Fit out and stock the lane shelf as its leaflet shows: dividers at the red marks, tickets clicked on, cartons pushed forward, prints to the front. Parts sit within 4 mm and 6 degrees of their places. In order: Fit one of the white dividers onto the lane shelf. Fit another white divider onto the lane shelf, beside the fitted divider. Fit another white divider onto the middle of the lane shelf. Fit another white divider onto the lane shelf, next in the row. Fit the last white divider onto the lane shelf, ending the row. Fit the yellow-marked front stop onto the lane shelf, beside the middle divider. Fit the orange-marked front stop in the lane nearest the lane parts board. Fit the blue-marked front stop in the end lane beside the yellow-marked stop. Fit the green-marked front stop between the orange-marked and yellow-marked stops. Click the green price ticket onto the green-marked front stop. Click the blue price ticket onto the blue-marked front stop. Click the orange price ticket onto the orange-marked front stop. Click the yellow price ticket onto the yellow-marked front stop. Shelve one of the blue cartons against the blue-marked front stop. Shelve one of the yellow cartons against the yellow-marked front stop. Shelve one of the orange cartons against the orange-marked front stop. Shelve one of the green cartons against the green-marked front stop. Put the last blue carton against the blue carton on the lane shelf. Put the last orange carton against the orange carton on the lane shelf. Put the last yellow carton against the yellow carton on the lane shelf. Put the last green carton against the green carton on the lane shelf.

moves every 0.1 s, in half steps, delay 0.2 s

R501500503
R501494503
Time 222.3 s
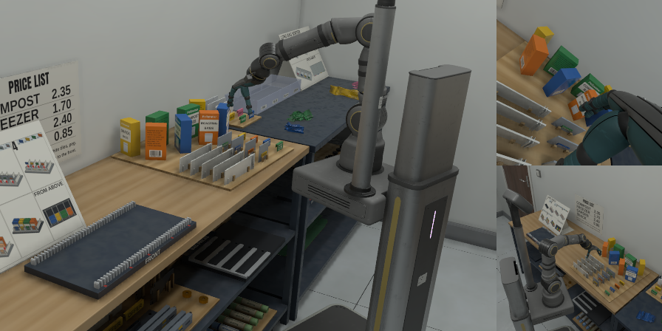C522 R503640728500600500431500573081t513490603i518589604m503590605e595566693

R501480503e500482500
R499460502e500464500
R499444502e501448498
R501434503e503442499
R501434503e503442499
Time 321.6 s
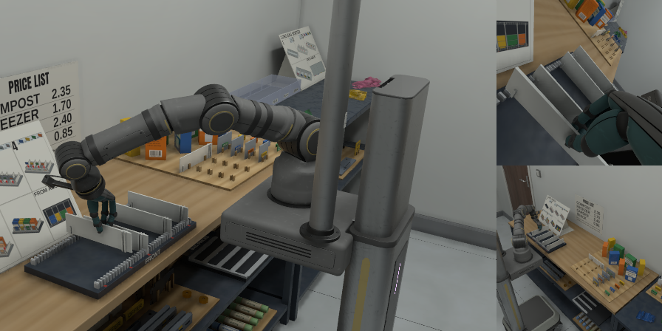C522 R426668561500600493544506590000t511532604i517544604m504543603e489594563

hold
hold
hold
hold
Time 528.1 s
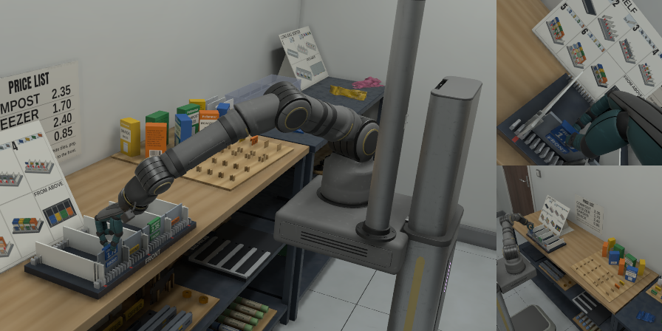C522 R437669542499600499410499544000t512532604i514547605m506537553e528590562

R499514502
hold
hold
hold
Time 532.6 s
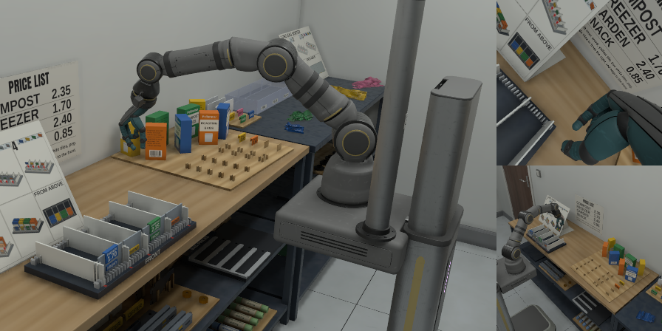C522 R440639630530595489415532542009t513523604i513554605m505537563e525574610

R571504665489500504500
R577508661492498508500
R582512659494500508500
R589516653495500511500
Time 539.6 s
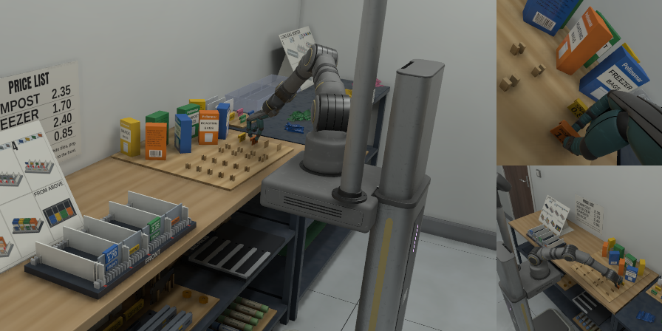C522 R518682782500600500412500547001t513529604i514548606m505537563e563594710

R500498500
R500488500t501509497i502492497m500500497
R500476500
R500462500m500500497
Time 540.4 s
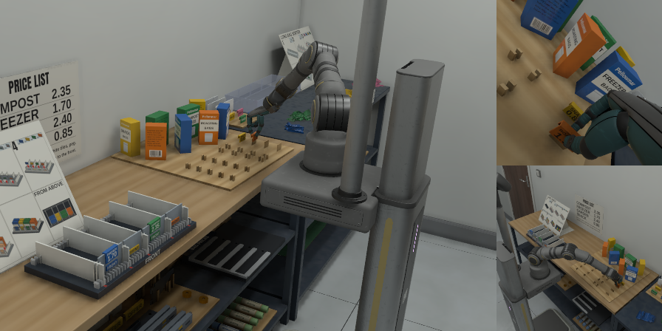C522 R518677782500600500412500547000t513530604i515547605m505537557e563590708

hold
Rm500500498
hold
hold
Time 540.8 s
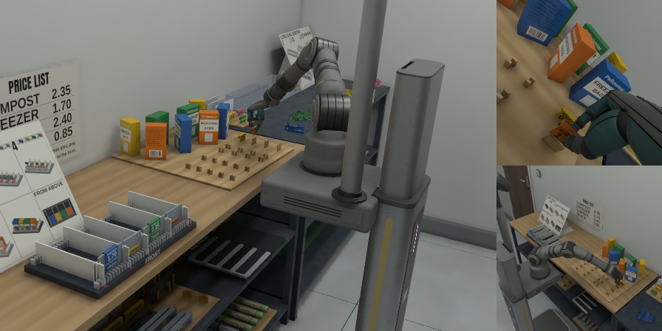C522 R518673782500600500412500547000t513530604i515547605m505537555e563588708

R491492492498500499500i500492497m500501499
R479484482496500498500
R461472468493498495500
R447462456490498493500
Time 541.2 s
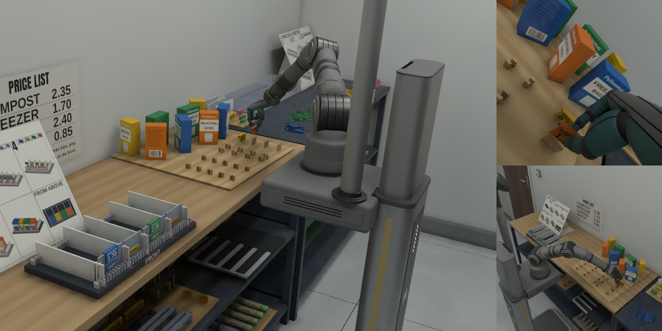C522 R517672782500600499412500547000t513530604i514547605m505537553e562587707

R435454444488496493500
R427446436486496492500
R423442432486496492500
R422442429485496489500
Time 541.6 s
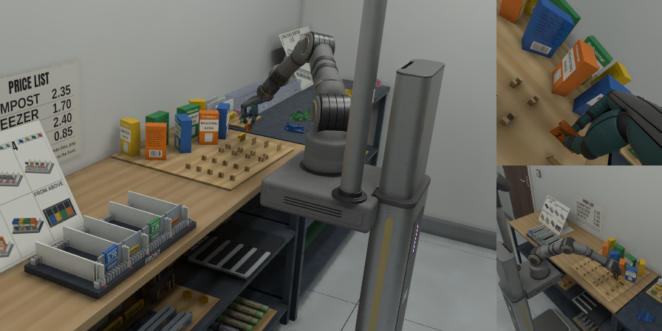C522 R509666775503600495411505545000t513530604i513547605m505538553e556581703

R422444427485496489500
R423446426485496489500
R424450424488498488500
R425454420488498488500
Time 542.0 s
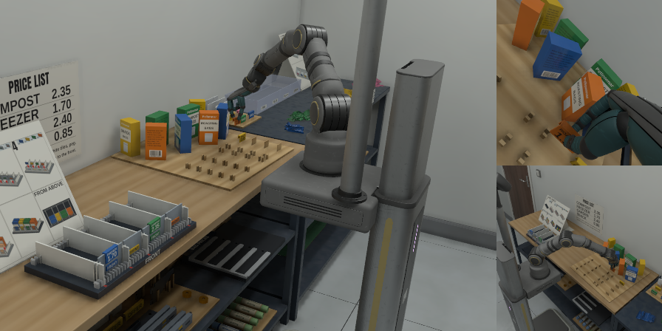C522 R497658764508599487411513543000t513530604i513547605m505538553e549575697

R426456414488498486500
R429460411488498486500
R431464407491498485500
R434468406491498485500
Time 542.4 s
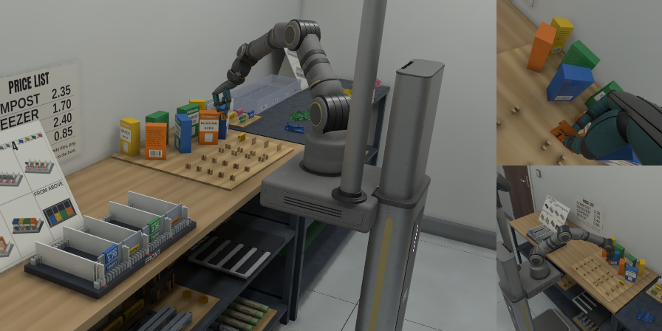C522 R486650751515597481411522541000t513530604i513547605m505538553e543572690

R437472403493498486500
R439472400494500484500
R442474397496500485500
R445474396497500486500
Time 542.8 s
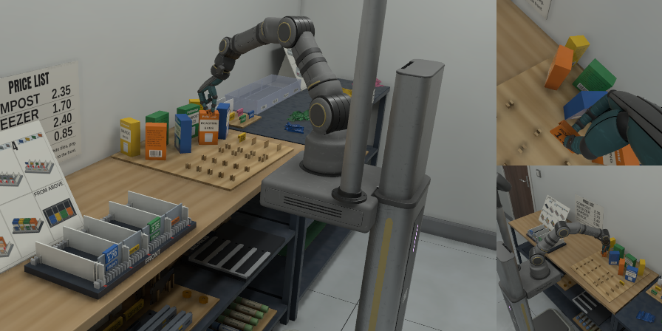C522 R476646737523595477413530539000t513530604i513547605m505538553e538569683

R450478394500500485500
R453480393500500485500
R456482390502500486500
R459482389504502486500
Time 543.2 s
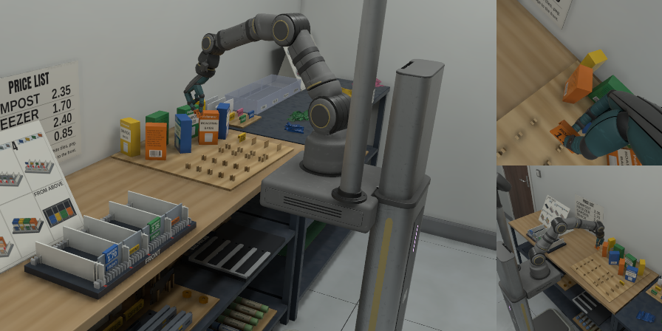C522 R467642720530592476416538538000t513530604i513547605m505538553e534566676

R464482387506502487500
R466484385507502488500
R469486384508502491500
R474490382510502491500
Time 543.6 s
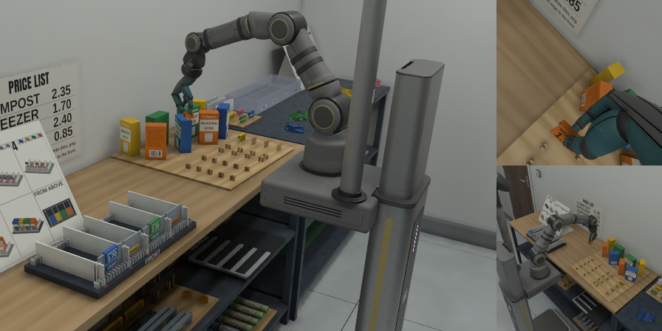C522 R461639703537590477419543540000t513530604i513547605m505538553e532564668

R479490382511502494500
R481492381513502495500
R486494381514504497500
R489498380513504499500
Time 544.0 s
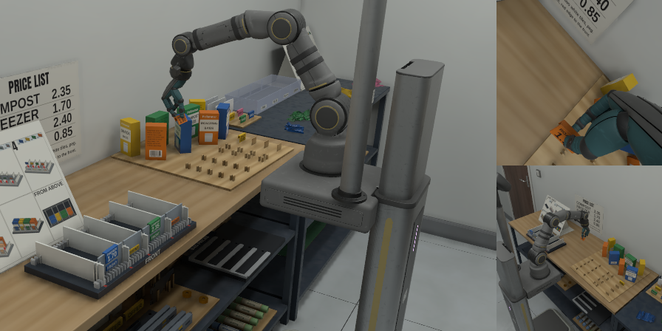C522 R457637685540590482421544543000t513530604i513547605m505538553e532562660

R493500379514502502500
R495502380515502504500
R501506381514502508500
R504508380515502511500
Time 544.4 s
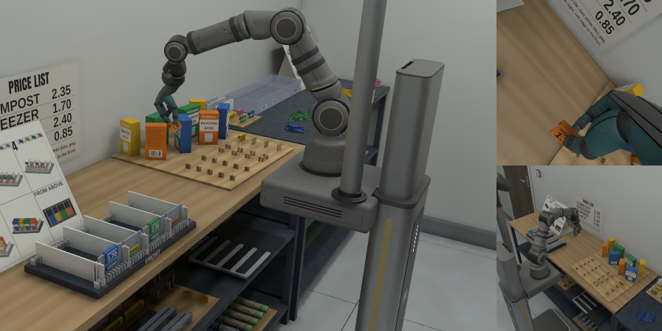C522 R455637666541591488422541548000t513530604i513547605m505538553e533561652

R507510381514502513500
R512514381513500516500
R514518382512500518500
R517522383509500519500
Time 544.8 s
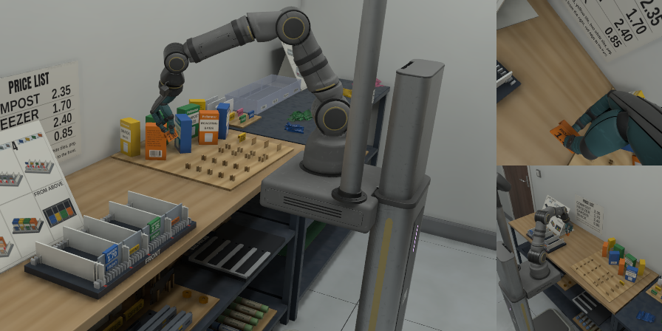C522 R455639648536593495421533552000t513530604i513547605m505538553e535559645

R520528387508498521500
R523534390506498522500
R527544392502498525500
R529552397501498524500
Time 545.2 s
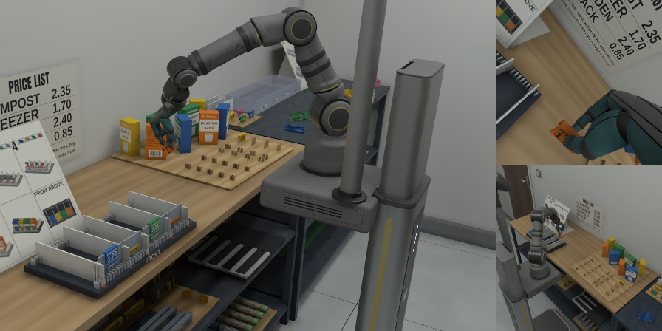C522 R457642630526597501418521553000t513530604i513547605m505538553e537559639

R531558402498496525500t502508498i501492498
R533562408496496524500
R533562414497496523500
R529558421496496520500
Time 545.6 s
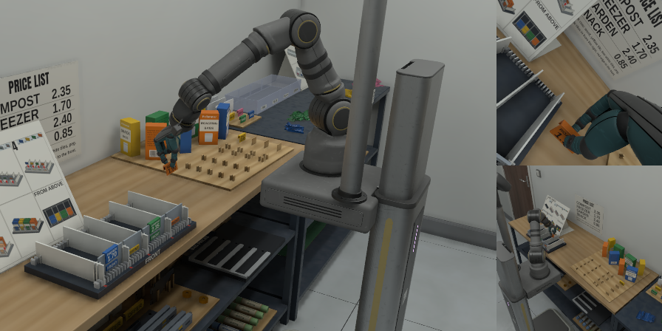C522 R461650613513599502415510552000t513530604i513547606m505538553e538560632

R522548438497496518500
R518536453
R511522474499498508500
hold
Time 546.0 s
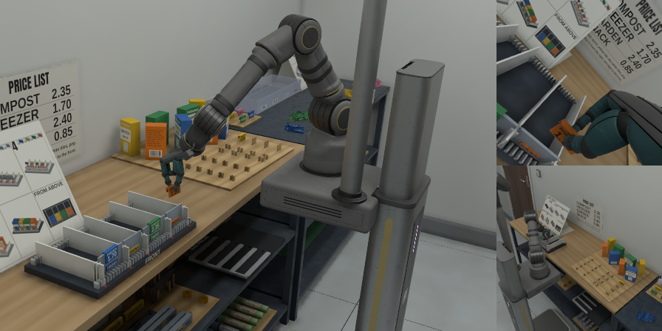C522 R465659601502600501414501550000t514530604i513547606m505538553e537563626

hold
hold
hold
hold
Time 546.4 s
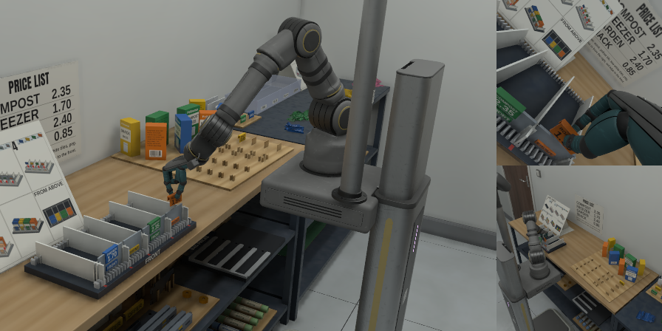C522 R466661599499600501413499550000t514530604i513547606m505538553e537563624

hold
hold
R500498504
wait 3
Rt500507498
hold
hold
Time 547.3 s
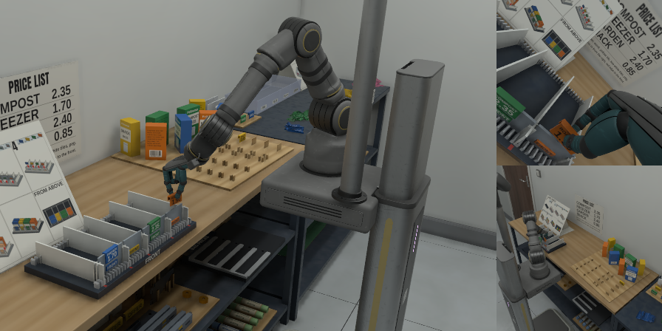C522 R466661599499600501413499550000t514530604i513547606m505538553e537563624

R506508502501492503500
R508518501503486508500
R510524502503486508500
R506526501
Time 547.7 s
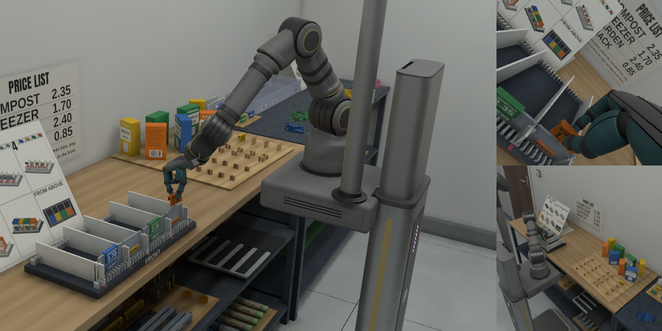C522 R466662599499600501412499548000t514530604i513547606m505538553e538563624

R504526502
R499524502
R493518506
R488512508
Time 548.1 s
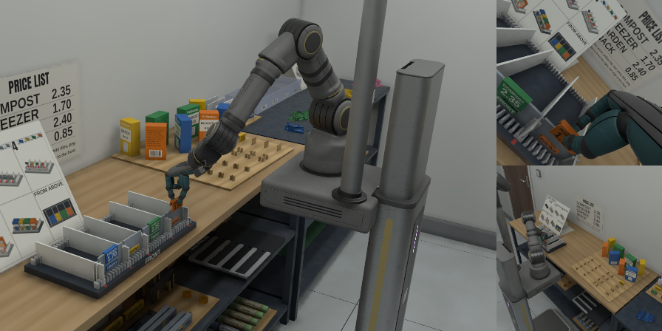C522 R467666599496600502410495544000t514530604i513547606m505538553e537564622

R488512508
R491516505
R497516503
R501512503
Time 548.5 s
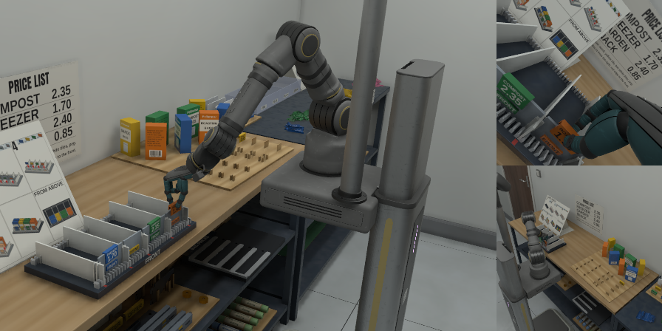C522 R466668600496600502410495544000t514530604i513547606m505538553e536566621

R502506501
hold
hold
hold
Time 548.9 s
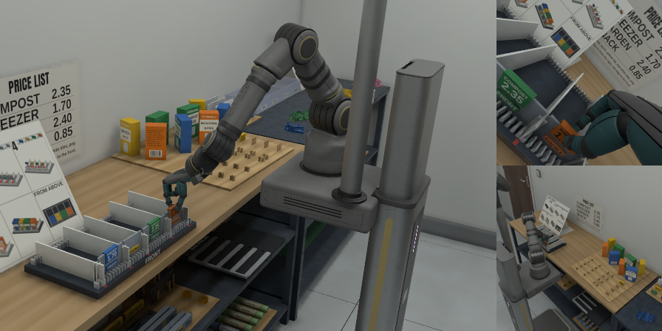C522 R466670600496600502410495544000t513530604i513547606m505538553e535567620

hold
Rt500511496i502488495
R501500503t502523490i505476488m500500501
R501506503t504535480i508466477
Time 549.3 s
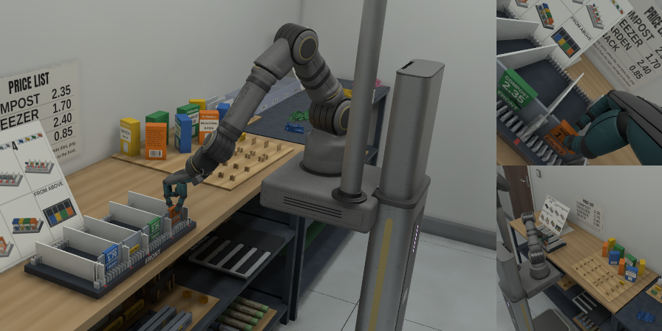C522 R466671599496600502410495544000t513530604i513547606m505538553e535567620

R501512503t505537478i508465475
R499516502t505537477i508464474m500500499
R499520502
R501522503
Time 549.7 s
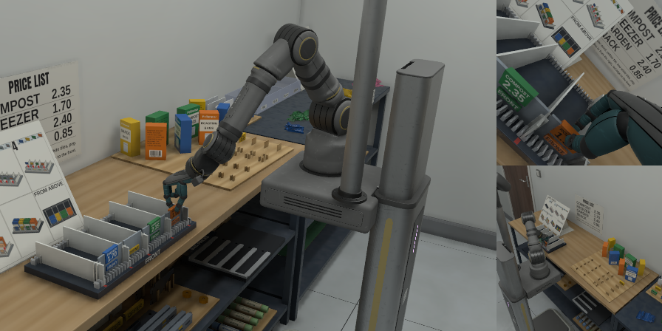C522 R466671600495600502410495544000t513531604i514546605m505538554e535567620

R501524503t506535478
hold
hold
hold
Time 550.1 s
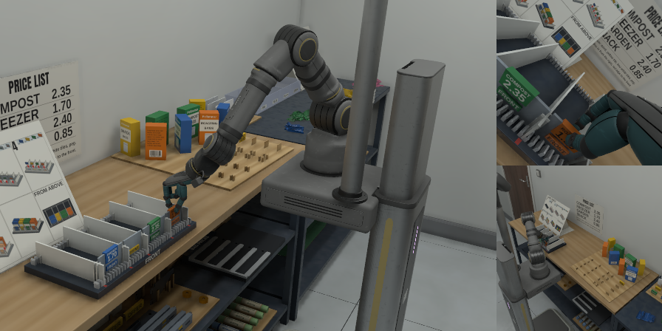C522 R465672599495600502410494544000t513532603i514547605m505538553e535567619

R501518503
R501510503
R501500503
R501494503
R501490503
R501486503
R501484503
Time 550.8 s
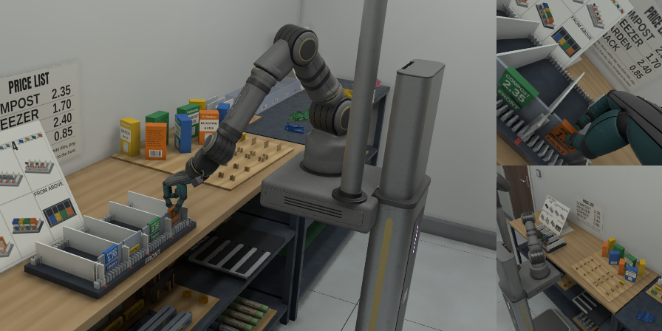C522 R466671599495600502410495544000t513532604i514547605m505538553e535567620

R501486503
hold
R499496502
hold
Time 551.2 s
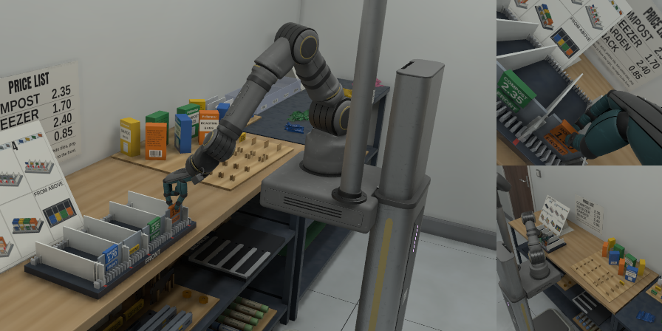C522 R466669600495600502410495544000t513532604i514546605m505538553e536566621

hold
R499504502
R499510502
R501514503
R501514503
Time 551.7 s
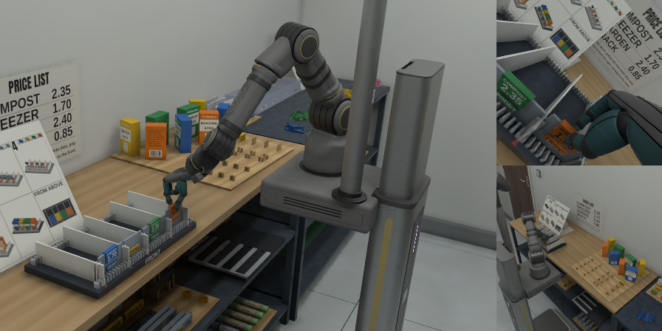C522 R466669599496600502410495544000t513532604i514546605m505538553e536566620

hold
hold
hold
hold
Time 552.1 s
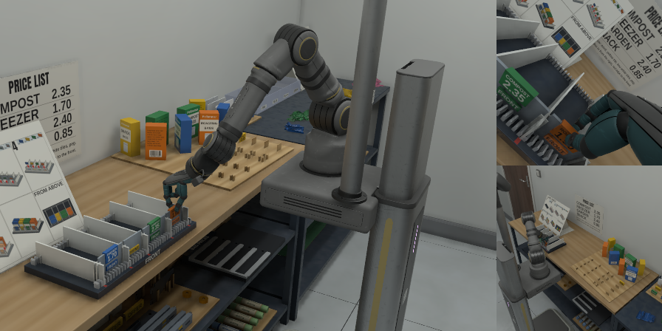C522 R466671599495600502410495544000t513532604i514546605m505538553e535567620

Rt502520491i503479490
Rt500499500i500499500
Ri500501500
R499502502t500499500i499501500
Rt500499499i500502499
Rt500498499i500502499
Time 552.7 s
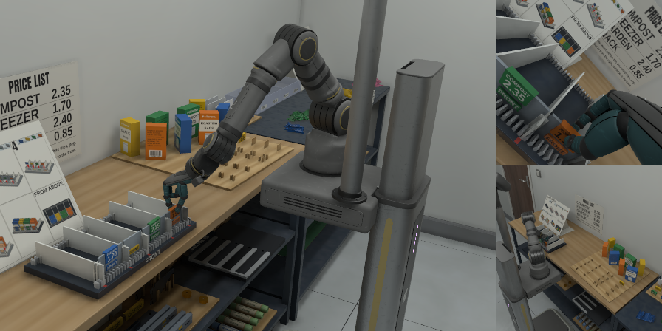C522 R466671600496600502410495544001t513529604i514549606m505538553e535567620

Rt500494500i499506499m500499503
Rt500494501m500498504
Rt500497501m500499506
Rm500500505
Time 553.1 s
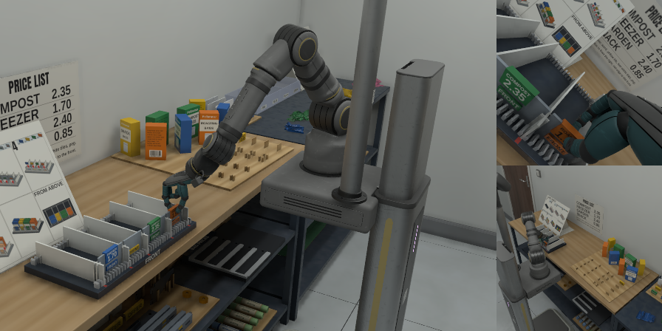C522 R466672600496600502410495544008t513525604i513553605m505537555e535567620

R499490502
R501476503m500501503
R501464503m500500502
R501456503m500500502
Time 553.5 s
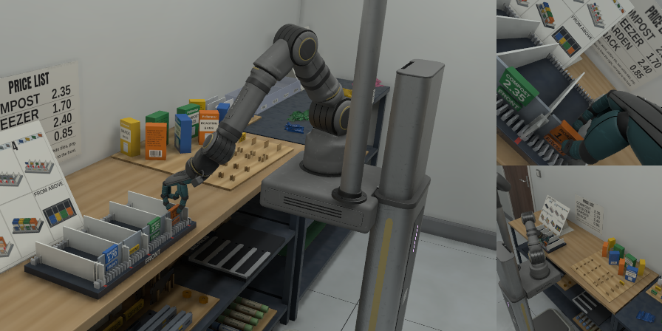C522 R466671599496600502410495544009t513524604i513555605m505537560e535567620

R499460502
hold
hold
hold
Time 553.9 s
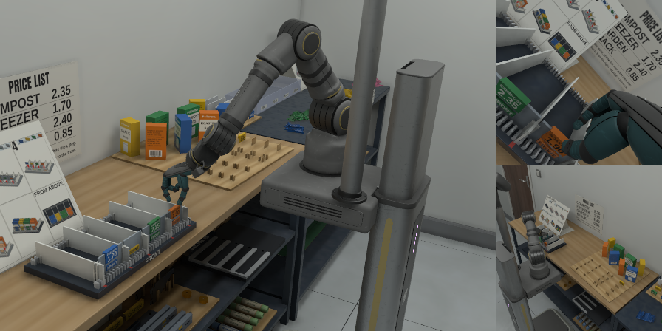C522 R466665600496600502410495544009t513524604i513555605m505536562e538564623

hold
hold
R492490514
R481482529499500497500
R465472552
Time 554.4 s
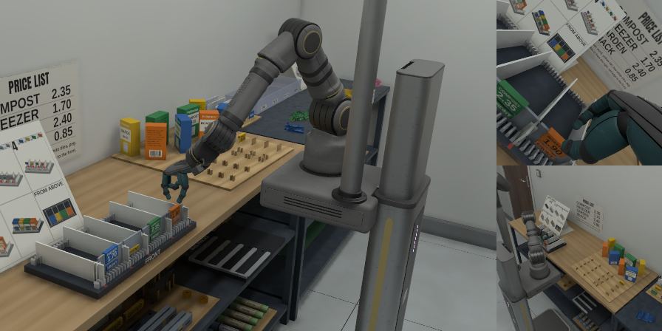C522 R466664600496600502410495544009t513524604i513555605m505537562e538564623

R449468574499502497500
R431474594499504497500
R419488613497504497500
R416514620497504497500
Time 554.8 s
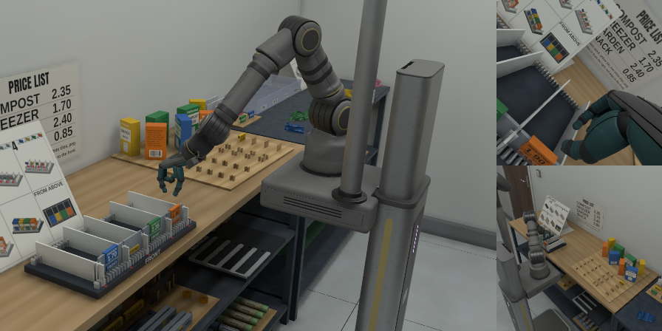C522 R460660607497600502410497544009t513524604i513555605m505537562e537562628

R416540620497504497500
R426558606
R437568591499504497500
R453562569
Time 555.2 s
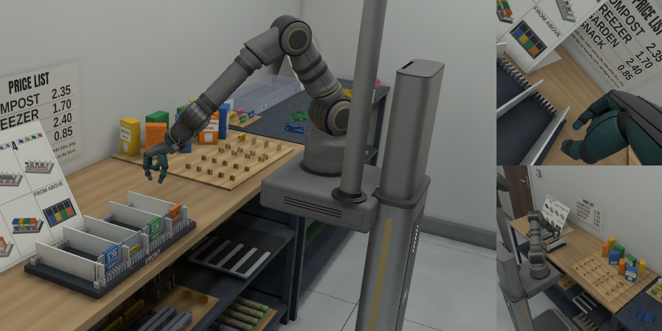C522 R447663625499600500411499546009t513524604i513555605m505537562e528566632

R468548549
R481530529
hold
hold
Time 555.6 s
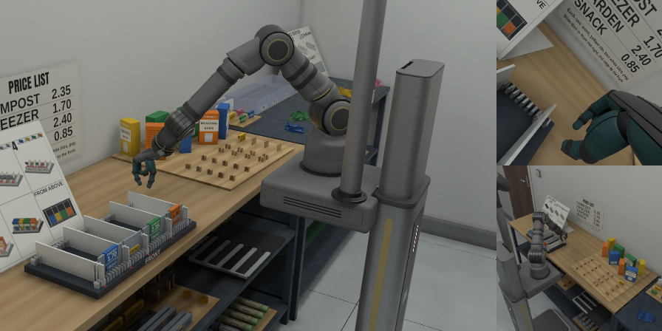C522 R440672635501600500412500547009t513524604i513555605m505537562e521572633

hold
hold
hold
B500496500
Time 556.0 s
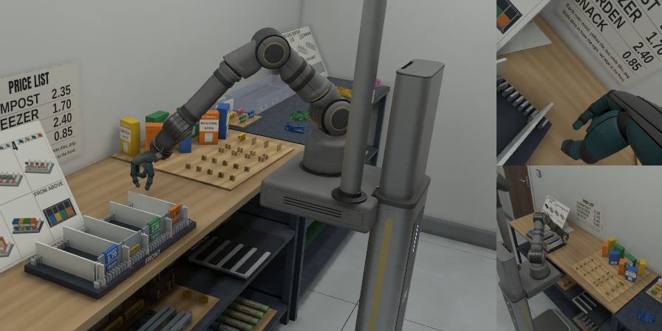C522 R439673636500600500412500547009t513524604i513555605m505537562e520573633

B501490500
B501483500
B501477500
B501470500
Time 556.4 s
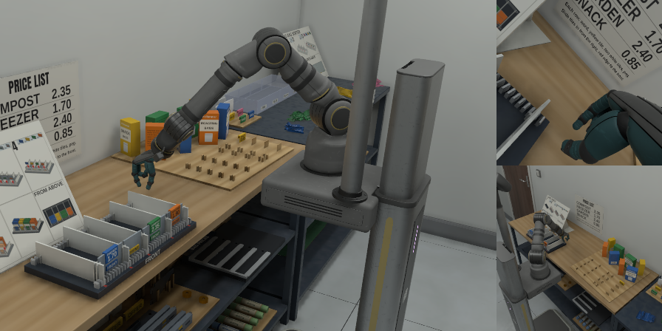C522 R441673640500600500412500547009t513524604i513555605m505537562e522572637

B502463500
B502457500
B502451499
B502446499
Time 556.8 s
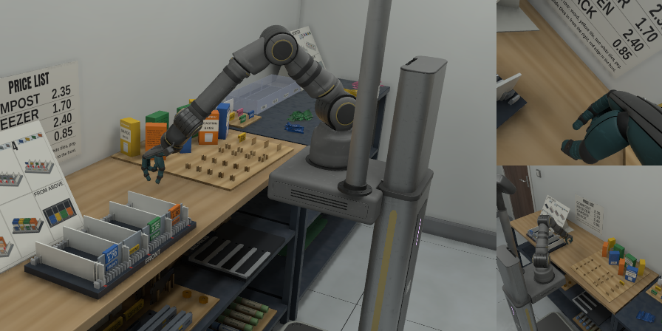C522 R447673653500600500412500547009t513524604i513555605m505537562e528572650

B502442500
B503437500
B503433500
B503430500
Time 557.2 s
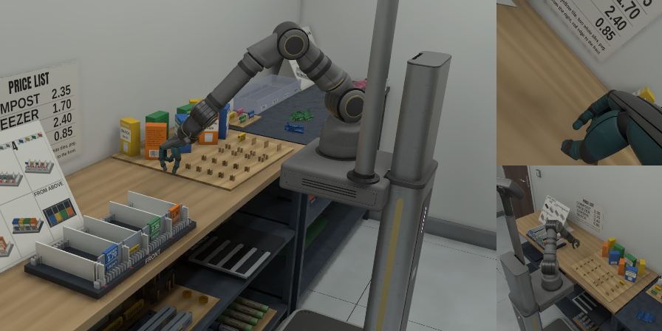C522 R457673676500600500412500548009t513524604i513555605m505537562e538572673

R501498503 B503429499
B503427499
B503425500
B504425500
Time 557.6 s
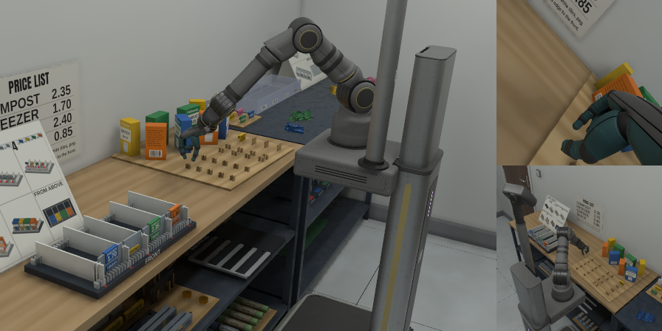C522 R469673703500600500412500548009t513524604i513555605m505537562e550572700

B504425499
B503426499
B503428500
B503431500
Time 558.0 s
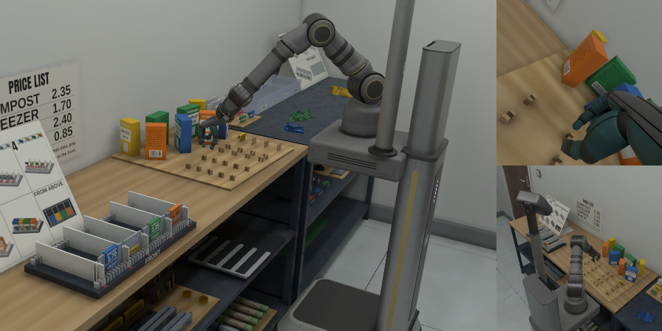C522 R482673733500600500412500548009t513524604i513555605m505537562e563572729

B503433500
B503437500
B503441500
B502446499
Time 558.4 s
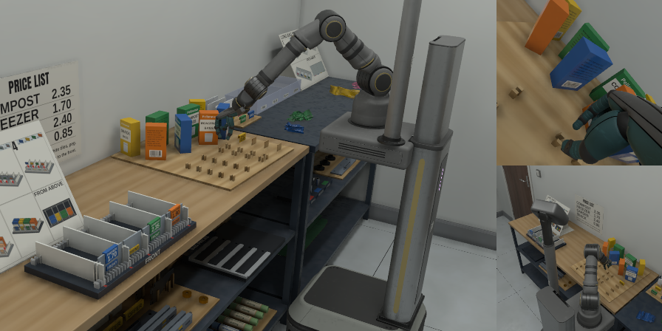C522 R493673759500600500412500548009t513524604i513555605m505537562e575572755

B502451499
B502456500
B502462500
B501469500
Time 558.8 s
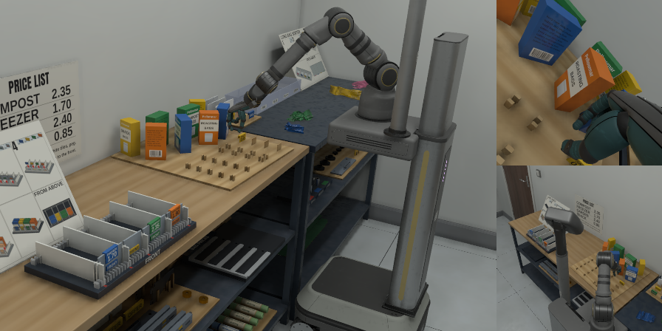C522 R502673778500600500412500548009t513524604i513555605m505537562e583572775

B501476500
B501483500
B500490500
hold
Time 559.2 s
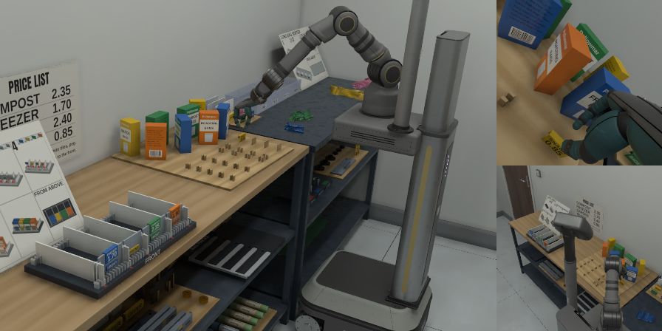C522 R507673788500600500412500548009t513524604i513555605m505537562e588572785

hold
hold
hold
hold
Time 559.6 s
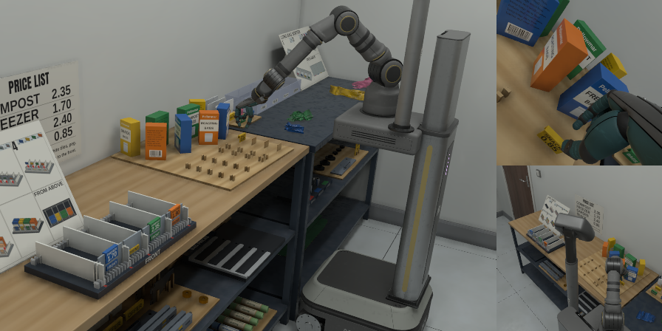C522 R507673789500600500412500548009t513524604i513555605m505537562e588572786

R499510502
R498522499
R496534498500498500500
R496540498
R497540501
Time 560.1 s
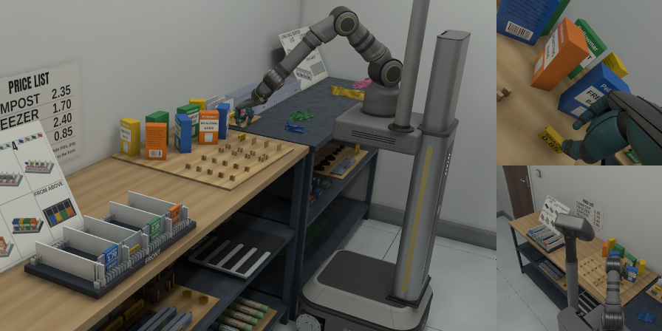C522 R507675789500600500412500548009t513524604i513555605m505537562e587574784

R499534502
R500522500
R499510502499500502500
hold
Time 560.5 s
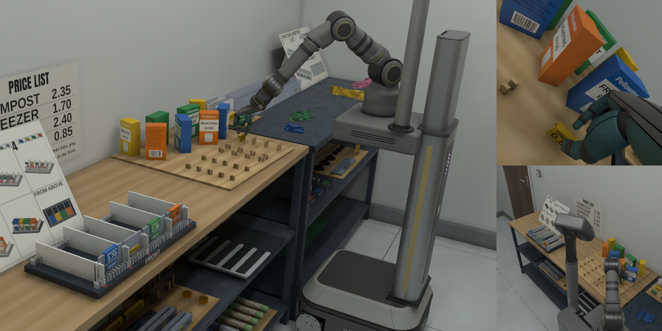C522 R506681788500600500412500547009t513524604i513555605m505537562e585578782

hold
R501500503
hold
hold
